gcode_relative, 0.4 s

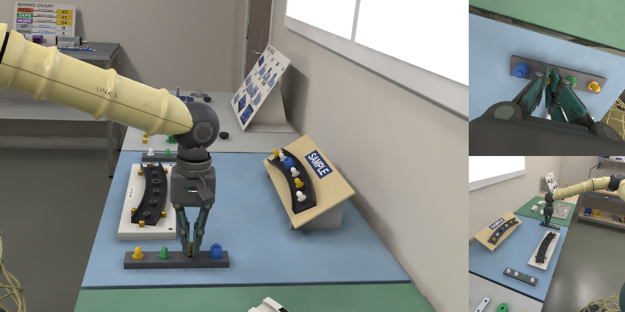R 878 -200 907, 0 -1 -100, -95 -30 0, 7. Camera 1125 -989 1391, -20 92 -35, 97 23 6

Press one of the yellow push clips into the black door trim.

G91 G1 X-24.6 Y38.0 Z51.7 A0.0 B0.0 C0.0 S7.1
